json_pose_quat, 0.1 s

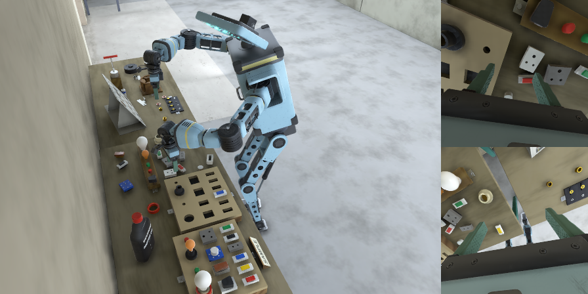R 558 -78 268, 1 0 -100, 0 -100 0, 110. L 489 377 115, 0 0 -100, 37 -93 0, 72. Base. Camera 368 1680 1258, -7 -77 -63, -99 11 -2
{"right": {"position": [0.558, -0.078, 0.268], "rotation": [0.001, 1.000, 0.000, 0.005], "gripper": 0.110}, "left": {"position": [0.489, 0.377, 0.115], "rotation": [0.001, 0.982, 0.189, 0.000], "gripper": 0.072}, "base": [0.000, 0.000, 0.000]}

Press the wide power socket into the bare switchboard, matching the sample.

{"right": {"position": [0.558, -0.078, 0.267]}, "left": {"position": [0.499, 0.326, 0.095], "rotation": [0.001, 0.976, 0.216, 0.000]}}
